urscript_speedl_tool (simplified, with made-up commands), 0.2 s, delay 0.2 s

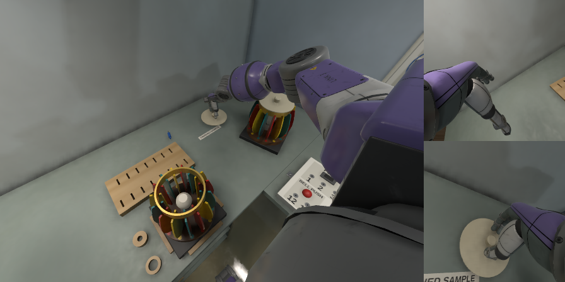R 10 522 634, 0 100 0, -31 0 95, 42, tips 15 18 124, 21 75 125, 4 75 125, -12 75 122. L -462 146 44, 0 100 0, 65 0 -76, 96, tips 15 12 123, 21 -106 124, 4 -106 125, -13 -107 122. Base. Head -41 49. Camera 557, 0 76 65, 100 0 0

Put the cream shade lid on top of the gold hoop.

right: speedl(in_tool([0.000, 0.000, 0.000, 0.00, 0.00, 0.00]), a=5)
right: rq_move(185)
right: set_thumb([0.000, 0.011, 0.000])
right: set_index([0.000, -0.022, 0.000])
right: set_middle([0.000, -0.022, 0.000])
right: set_ring([0.000, -0.022, 0.000])
left: speedl(in_tool([0.000, 0.000, 0.000, 0.00, 0.00, 0.00]), a=5)
left: rq_move(0)
left: set_thumb([0.000, 0.000, 0.000])
left: set_index([0.000, 0.000, 0.000])
left: set_middle([0.000, 0.000, 0.000])
left: set_ring([0.000, 0.000, 0.000])
set_base([0.000, 0.000, 0.00])
set_head([0.00, 0.00])
